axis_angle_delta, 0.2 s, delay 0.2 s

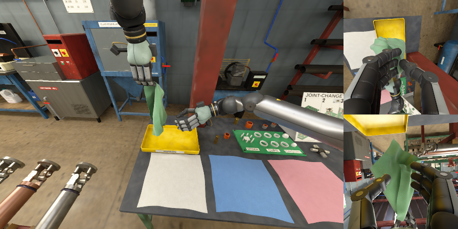R 561 13 208, -5 92 -40, -100 -5 1, 40, tips 0 -29 145, 23 28 147, 0 28 146, -23 28 146. L 571 144 394, 30 -3 -95, 95 -10 30, 0, tips 0 6 143, 23 -8 147, 0 -11 146, -23 -8 147. Base. Head 6 37. Camera 141 8 562, 79 8 -61, 10 -100 0

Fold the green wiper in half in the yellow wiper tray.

right position: -1.0 0.8 -0.1; rotation: 0.56 -0.12 0.82 2.4; gripper: 4.0; thumb: 0.0 0.0 0.0; index: 0.0 0.0 0.0; middle: 0.0 0.0 0.0; ring: 0.0 0.0 0.0
left position: -0.1 0.1 0.0; rotation: -0.01 -0.03 -1.00 12.1; thumb: 0.0 -0.5 -0.2; index: 0.0 0.0 0.0; middle: 0.0 0.6 -0.2; ring: 0.0 0.0 0.0
base: 0.0 0.0 0.0
